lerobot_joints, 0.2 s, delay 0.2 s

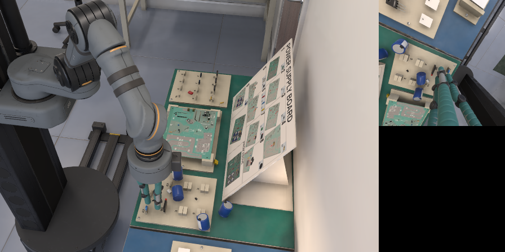R joints 9 37 30 100 -16 59 -38, 478 -292 862, 0 0 -100, -39 -92 0, 20. Torso joints 669. Base. Camera 655 -861 1775, -10 67 -73, 99 15 0
{"j1.pos": 8.8, "j2.pos": 36.6, "j3.pos": 29.8, "j4.pos": 99.7, "j5.pos": -16.0, "j6.pos": 59.1, "j7.pos": -38.4, "grip.pos": 16, "t1.pos": 669.4, "forward.pos": 0.0, "left.pos": 0.0, "turn_left.pos": 0.0}

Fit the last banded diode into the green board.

{"j1.pos": 5.9, "j2.pos": 40.4, "j3.pos": 28.8, "j4.pos": 101.5, "j5.pos": -15.6, "j6.pos": 58.1, "j7.pos": -22.4, "grip.pos": 15, "t1.pos": 669.4, "forward.pos": 0.0, "left.pos": 0.0, "turn_left.pos": 0.0}
